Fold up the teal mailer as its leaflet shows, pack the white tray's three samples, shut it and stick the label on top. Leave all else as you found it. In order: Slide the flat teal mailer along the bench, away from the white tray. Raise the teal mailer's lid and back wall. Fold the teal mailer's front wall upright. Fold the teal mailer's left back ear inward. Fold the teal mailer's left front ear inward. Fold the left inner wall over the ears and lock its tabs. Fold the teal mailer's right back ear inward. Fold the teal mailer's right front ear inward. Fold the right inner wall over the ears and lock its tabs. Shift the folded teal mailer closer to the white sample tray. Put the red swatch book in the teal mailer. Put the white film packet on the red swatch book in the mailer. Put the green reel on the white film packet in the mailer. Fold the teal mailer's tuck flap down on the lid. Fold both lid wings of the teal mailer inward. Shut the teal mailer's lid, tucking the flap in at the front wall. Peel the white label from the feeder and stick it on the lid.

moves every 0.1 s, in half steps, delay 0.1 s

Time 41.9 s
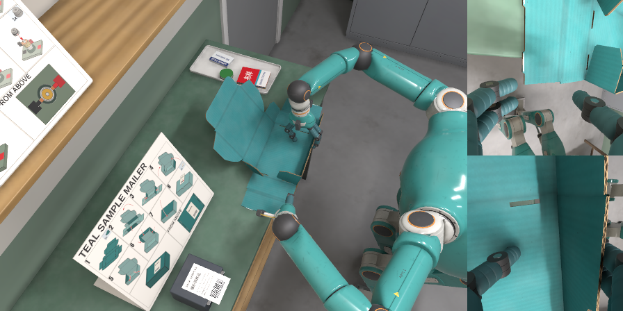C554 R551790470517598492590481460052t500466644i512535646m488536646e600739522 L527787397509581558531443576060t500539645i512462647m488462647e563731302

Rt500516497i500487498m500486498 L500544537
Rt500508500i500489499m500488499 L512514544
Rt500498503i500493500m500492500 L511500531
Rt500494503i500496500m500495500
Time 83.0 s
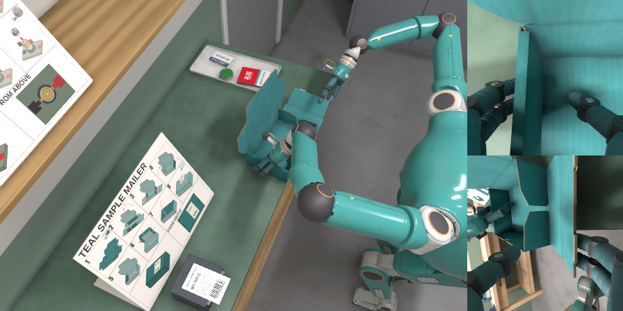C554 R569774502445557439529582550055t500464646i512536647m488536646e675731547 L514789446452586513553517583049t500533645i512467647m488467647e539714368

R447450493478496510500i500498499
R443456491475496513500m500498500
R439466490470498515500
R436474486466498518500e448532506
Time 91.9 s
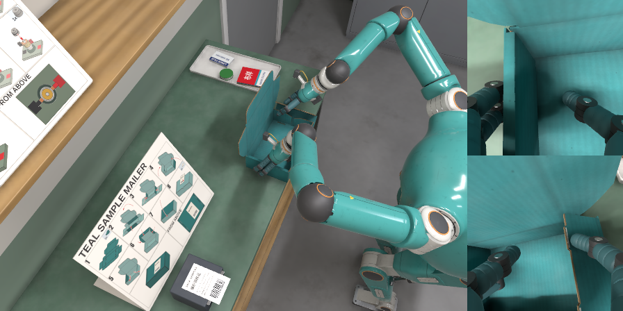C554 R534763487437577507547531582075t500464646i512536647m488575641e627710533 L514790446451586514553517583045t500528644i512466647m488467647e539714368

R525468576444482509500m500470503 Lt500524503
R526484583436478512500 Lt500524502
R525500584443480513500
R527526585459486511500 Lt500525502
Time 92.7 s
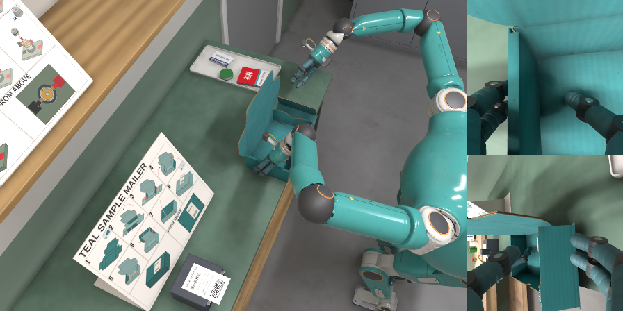C554 R545758512432558455528577558055t500464646i512536647m488536647e659727548 L514789446451586514553517583047t500531644i512466647m488467647e539714368

hold
R497504503 L499534502t500525502
R497508503496498498500
R496538498479492504500
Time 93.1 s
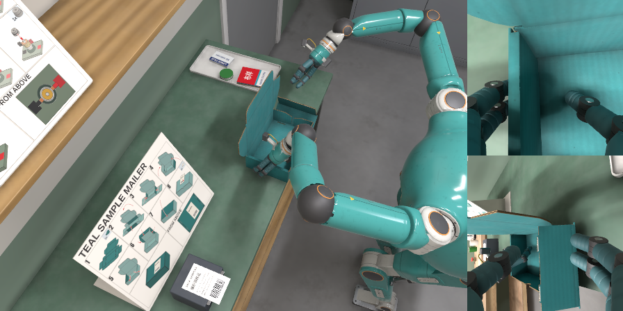C554 R545758512432559455528576558055t500464646i512536647m488536647e659727548 L514789445451586514553517583047t500531644i512466647m488467647e539714368

R496572494461484510500
R494592498451482512500
R492588494451484514500
R485564485465490511500
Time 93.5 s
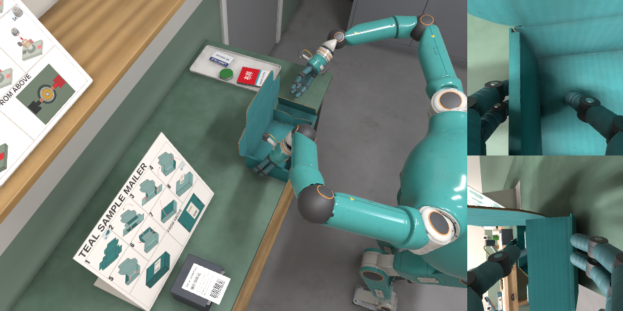C554 R545770510435543437519589541055t500464646i512536647m488536647e657735549 L514789445451586514553517583048t500531644i512466647m488467647e539714368

R477534473482494506500
R473510467501500498500
R471500466516508494500
R470494468530512491500
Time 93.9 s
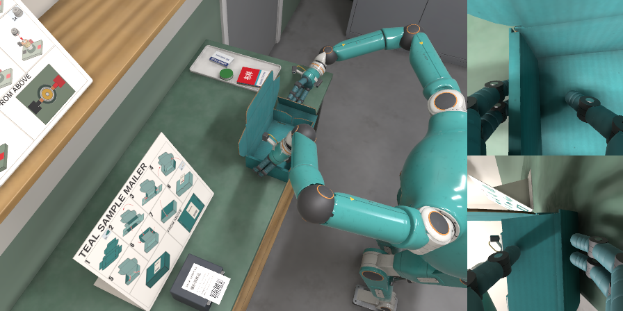C554 R541778505437530429514595527055t500464646i512536647m488536647e651744550 L514789445451586514553516583047t500531644i512466647m488467647e539714367

R471492470538514488500
R472494473542516487500
R474500474541516489500m500499499e464426476
R476504475543514490500
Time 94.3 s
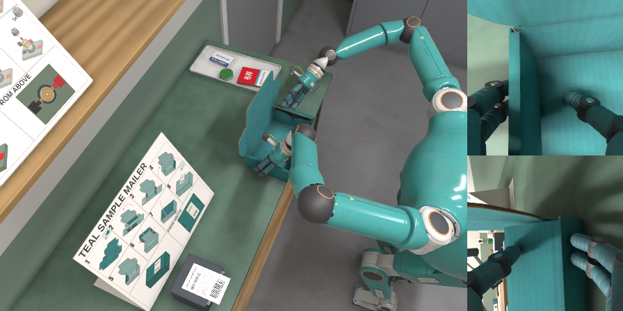C554 R536777498433551445524584549056t500464646i512536647m488537647e646732547 L514789445451586514553517583047t500531644i512466647m488467647e539714368

R477506477546514489500 Lt500525502
R477506477550514489500m500499500e443420450
R480508481551514491500e443450456
R484508487542512494500m500498500e450478468
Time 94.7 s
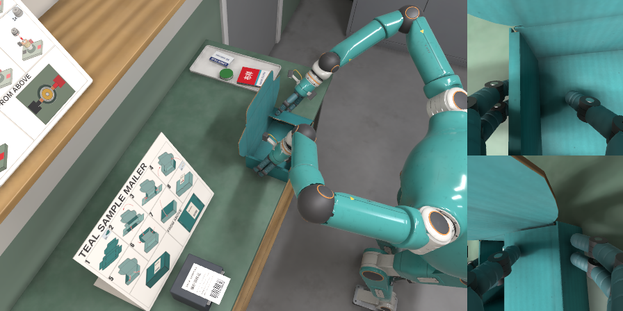C554 R532777493434570472534561571055t500463646i512536647m488536646e636715539 L514789445451586514553517583048t500531644i512466647m488467647e539714368

R488504493522508499500
hold
Rm500495500
Rm500494500
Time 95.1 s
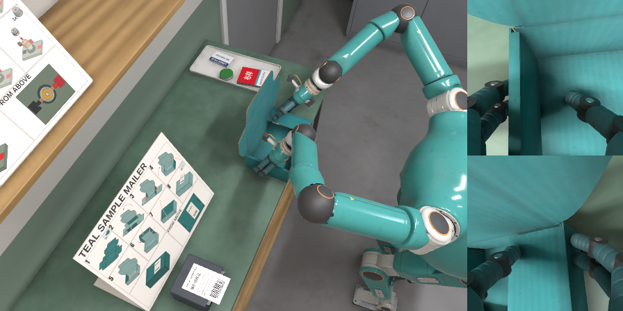C554 R531778492434575491540545580057t500464646i512536647m488539646e630712535 L514789445451586514553517583047t500531644i512466647m488467647e539714368

R494506500506500496500t500508500i500492500m500499500
R491512496523502492500t500512500i500488500
R491514496533502490500t500512500i500488500m500500501e458492471
R494514498531502489500t500503499i500497499m500496500e462500477
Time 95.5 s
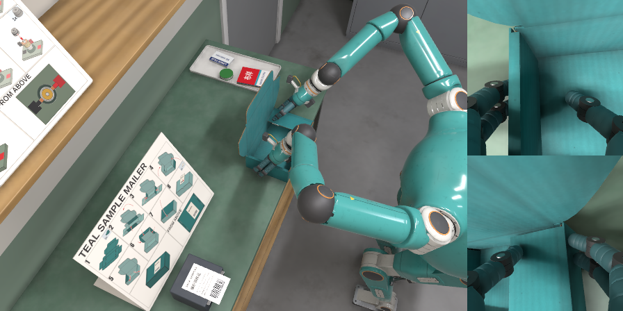C554 R530779491436577500542535584048t500471646i512532647m488539646e625710531 L514789445451586514553517583048t500531644i512466647m488467647e539714368

R496516500527500488500t500510496i500489497m500487498
R496516500527500488500t500519492i500481494m500480496
R496516500526500489500t500522491i500479494m500480496
R496518498521500491500t500521491i500476493m500478494
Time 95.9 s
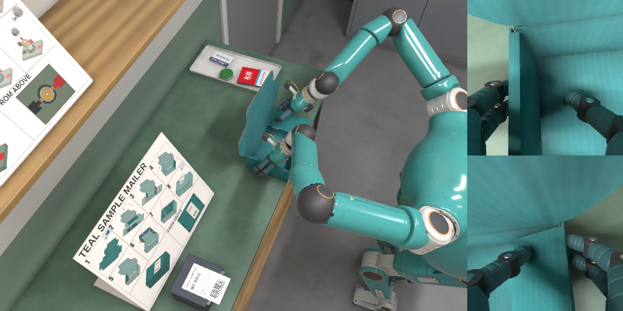C554 R530781492442580515544516588034t500479643i512529646m488532646e620709527 L514789445451586514553517583047t500531644i512466647m488467647e539714368

R498518499518500493500t500515495i500475493m500478495
R499520497518500493500i500475493m500479495
R498524495521498491500t500507499i500478494m500483496
R496532494524498489500t500503500i500486497m500490498
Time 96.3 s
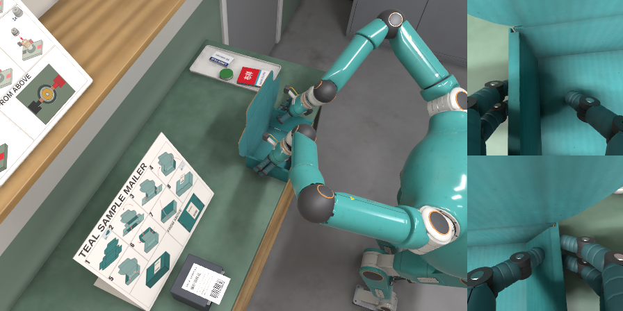C554 R531782494445579528545500589012t500491639i512521645m488522644e615707522 L514789445451586513553517583047t500531644i512466647m488467647e539714368

R495540491526498485500t500499501i500491498m500496499e454516465
R497548492527498483500t500495502i500494499m500500501e449526466
R496548494521498485500t500492504i500495499m500501501
R496534498511500489500t500492504i500494499m500502501
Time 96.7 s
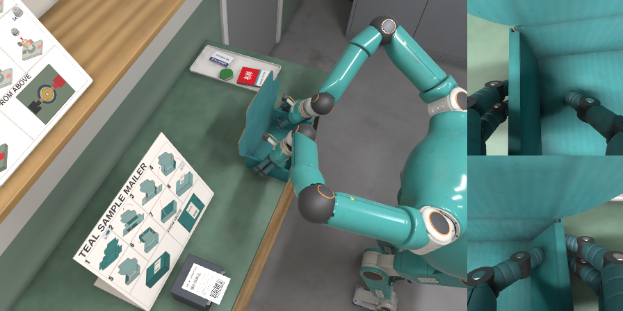C554 R531785493450575544544479587015t500490640i512523646m488522645e607708515 L514789445451586514553517583048t500531644i512466647m488467647e539714368

R498522499502500494500t500494503i500494499m500502500
Rt500496501i500494499m500503500
Ri500495499m500501500
hold
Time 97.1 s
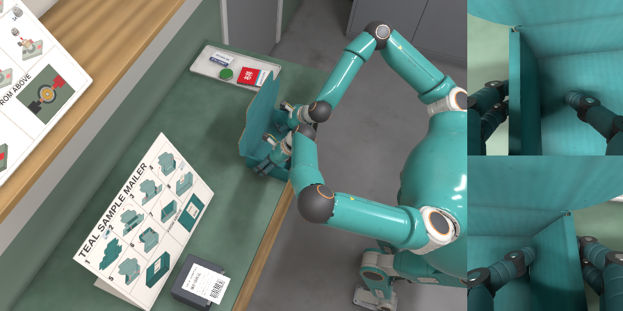C554 R531788493452574548543472586026t500482644i512526647m488525646e604709513 L514789445451586514553517583048t500531644i512466647m488467647e539714368

Rt500503499i500494499m500498500
Rt500508497i500491498m500495499
R500510504t500516493i500484496m500489497
R502512510496500498500t500523489i500477493m500483494
